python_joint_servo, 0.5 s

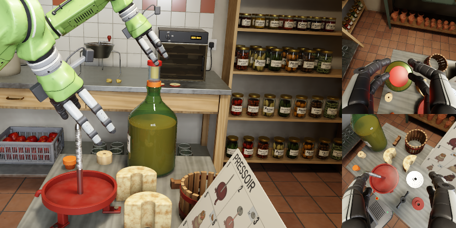R joints -11 17 34 84 149 139 -166, 596 0 311, 30 43 -85, 74 -67 -8, 126, tips 18 -74 147, 18 74 147, -18 74 147, -18 -74 147. L joints 19 22 68 35 34 -107 124, 696 414 395, 55 20 -81, 33 -94 0, 36, tips 18 26 146, 18 -26 146, -18 -28 147, -18 28 147. Torso joints 723. Camera 838 -675 564, -8 95 -31, 99 10 5
right.servo_j([-0.198, 0.296, 0.588, 1.458, 2.605, 2.430, -2.901])
right.gripper.move(0.126)
right.move_thumb(0.018, -0.074, 0.147)
right.move_index(0.018, 0.074, 0.147)
right.move_middle(-0.018, 0.074, 0.147)
right.move_ring(-0.018, -0.074, 0.147)
left.servo_j([0.338, 0.377, 1.185, 0.613, 0.596, -1.874, 2.169])
left.gripper.move(0.036)
left.move_thumb(0.018, 0.026, 0.146)
left.move_index(0.018, -0.026, 0.146)
left.move_middle(-0.018, -0.028, 0.147)
left.move_ring(-0.018, 0.028, 0.147)
torso.move(0.723)

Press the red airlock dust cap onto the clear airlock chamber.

right.servo_j([-0.198, 0.296, 0.594, 1.458, 2.599, 2.439, -2.905])
left.servo_j([0.338, 0.385, 1.185, 0.619, 0.605, -1.892, 2.177])
left.move_index(0.018, -0.026, 0.147)
left.move_middle(-0.018, 0.010, 0.131)
left.move_ring(-0.018, -0.010, 0.132)
torso.move(0.720)
